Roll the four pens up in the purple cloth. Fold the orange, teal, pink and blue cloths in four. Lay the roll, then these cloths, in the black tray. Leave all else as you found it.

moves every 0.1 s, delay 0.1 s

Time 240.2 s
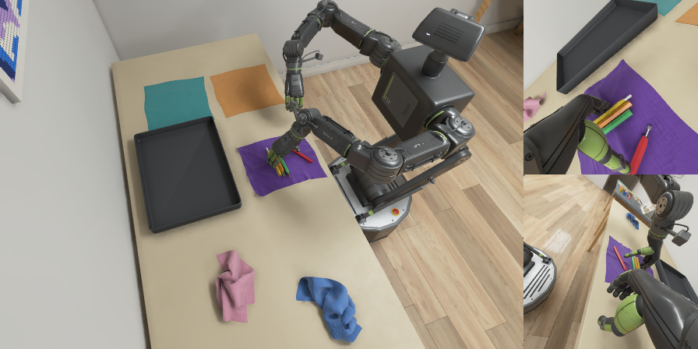C559 R533747489500600500508500400045t515517625i521577625m504577625r487577622l473579609e566701578 L521757430516599506593483533096t515512623i521394624m504394625r488393622l472396602e589696378

L509499502e501500498
L509499502
L509499502500500501500
L508499503
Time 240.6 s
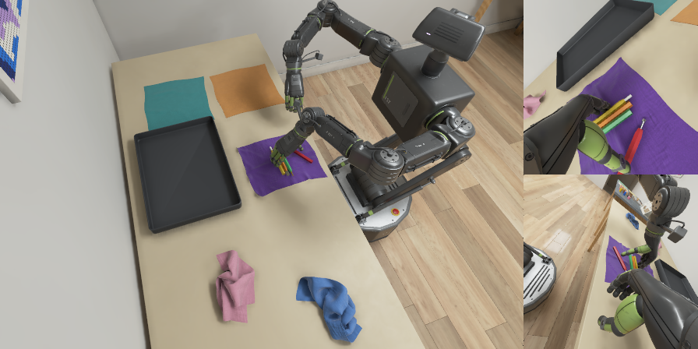C559 R533747489500600500508500400045t515517625i521577625m504577625r487577622l473579609e566701578 L525757431516599506593483533096t515512623i521394624m504394625r488393622l472396602e590695377

L507500502499500503500
L505501501498500504500
L503501501498500505500
L503502500498500506500
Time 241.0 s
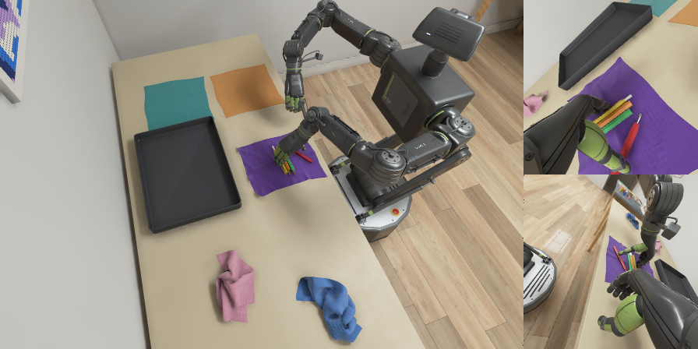C559 R533747489500600500508500400045t515517625i521577625m504577625r487577622l473579609e566701578 L527757432512599504593488533096t515512623i521394624m504394625r488393622l472396602e590695376

L503502500498500506500
L502502500498500505500
L502502500498500504500
L502501500499500503500
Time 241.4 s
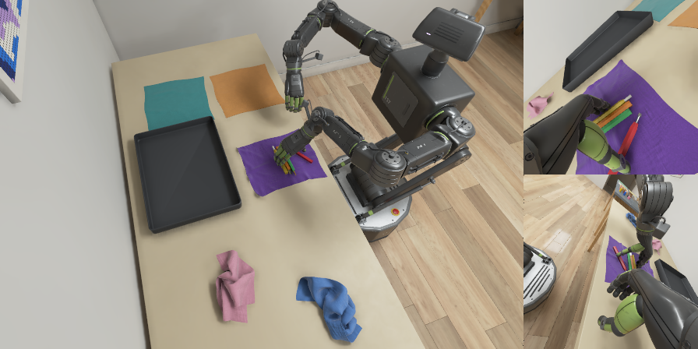C559 R533747489500600500508500400045t515517625i521577625m504577625r487577622l473579609e566701578 L527759432503600501594497534096t515512623i521394624m504394625r488393622l472396602e590695375

hold
hold
L500499499500500501500t500498501i500502501m500502500r500502500l500501501
L498499498t500496501i500504501m500504500r500505500l500503502
